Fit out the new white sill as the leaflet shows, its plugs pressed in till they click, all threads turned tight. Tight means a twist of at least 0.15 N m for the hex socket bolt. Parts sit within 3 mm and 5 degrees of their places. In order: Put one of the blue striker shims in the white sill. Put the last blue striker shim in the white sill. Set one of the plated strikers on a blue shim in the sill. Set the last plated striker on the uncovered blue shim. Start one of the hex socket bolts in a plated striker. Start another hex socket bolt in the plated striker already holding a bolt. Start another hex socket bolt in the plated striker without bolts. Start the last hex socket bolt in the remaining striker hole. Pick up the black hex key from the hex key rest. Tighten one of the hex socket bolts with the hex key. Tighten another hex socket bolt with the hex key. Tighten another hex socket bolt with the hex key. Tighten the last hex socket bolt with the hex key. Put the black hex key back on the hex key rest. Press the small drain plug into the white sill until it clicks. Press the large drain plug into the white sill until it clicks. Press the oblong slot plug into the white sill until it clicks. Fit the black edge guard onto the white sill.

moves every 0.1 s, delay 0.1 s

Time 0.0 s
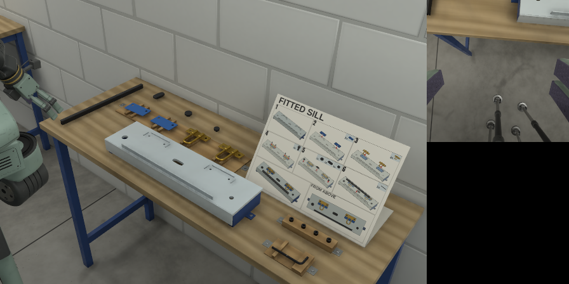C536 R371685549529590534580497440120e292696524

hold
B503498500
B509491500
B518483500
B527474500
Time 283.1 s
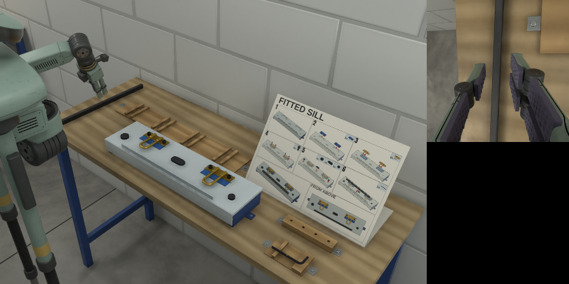C536 R389722644504593536573522436030e307688582

R504519522473500503500e535495532
R503523518477500503500e530493525
R502525512485500502500e521499517
R501522505493500501500e508505507
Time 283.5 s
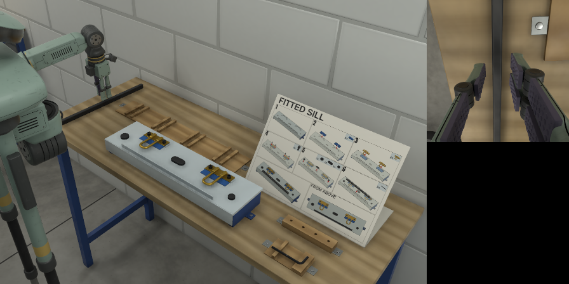C536 R391731652500600503573502431030e319686594

R500518502498500500470
R500510501
hold
hold
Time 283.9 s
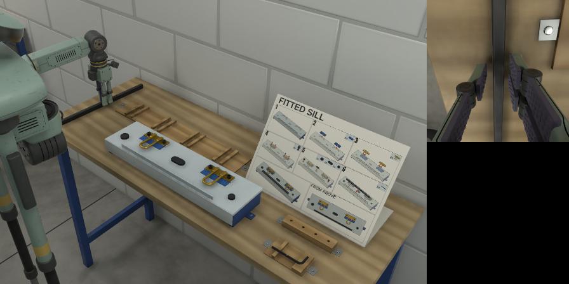C536 R391737652500600499573500431023e322688596

hold
hold
hold
hold
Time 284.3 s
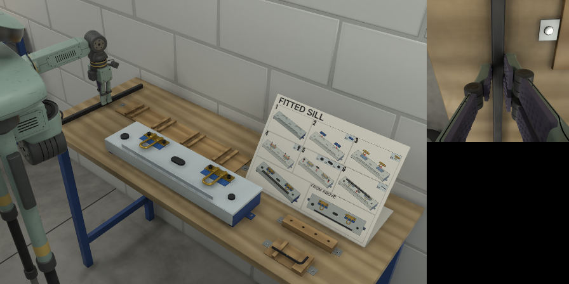C536 R391737652500600500573500431013e322688596

hold
hold
R500487499
R501472498
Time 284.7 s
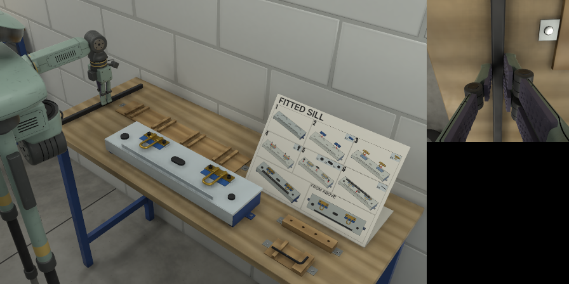C536 R391737652500600500573500431013e322688596

R505458490501503500500e503470496
R512454480500507500500e504460493
R519463466500512500500
R526477456500516500500
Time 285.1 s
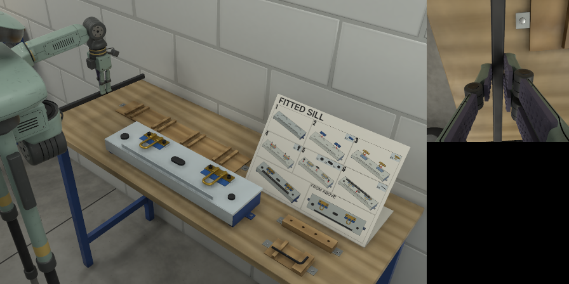C536 R394720647500600501568500427013e322677594

R530490449499518500500
R532495446499519500500
R531497446499519500500
R532497444499520500500
